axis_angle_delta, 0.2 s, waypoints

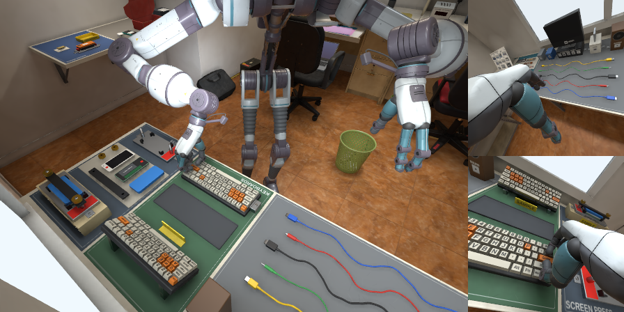R 518 -382 30, 10 7 -99, 65 -76 1, 6, tips 24 39 133, 27 75 134, 8 54 91. L 730 162 290, 0 0 -100, -100 0 0, 119, tips 21 14 152, 30 -130 154, 6 -130 154. Base. Camera 1177 -274 722, -71 5 -70, 8 100 -1

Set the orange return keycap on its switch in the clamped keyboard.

right position: -0.1 0.1 0.1; rotation: 0.54 0.43 0.73 0.3; gripper: 0.3; thumb: 0.0 0.2 0.0; index: 0.0 -0.1 -0.1; middle: 0.0 0.0 -0.2
left position: 0.0 0.0 0.0
